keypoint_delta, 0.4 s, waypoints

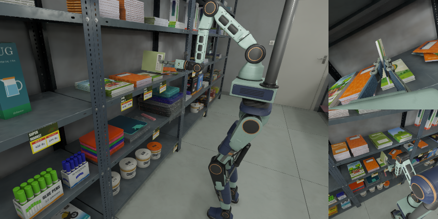R -5 180 1380, -89 -2 46, 45 17 88, 5. Base. Camera 1263, 2 38 93, 100 -5 0

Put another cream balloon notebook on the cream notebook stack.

R500502499504516510497482494 B500500500
